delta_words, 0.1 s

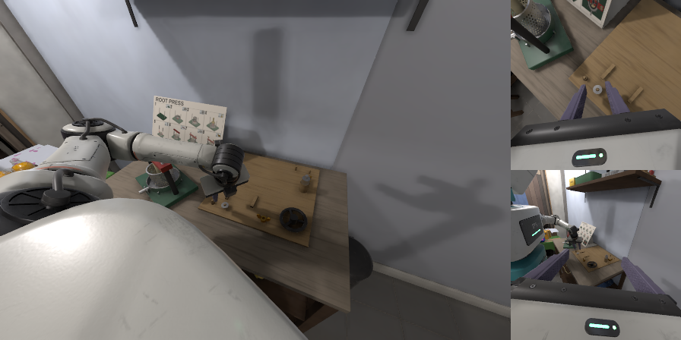R 424 142 -62, -55 19 81, 83 6 55, 128. L -115 464 395, -22 90 39, 87 1 48, 46. Base. Head 43 41. Camera 552, 0 66 75, 100 0 0

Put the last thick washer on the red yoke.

R right 0 L right 4 down 5 near 5 tipaway 0 B500500500 E500500
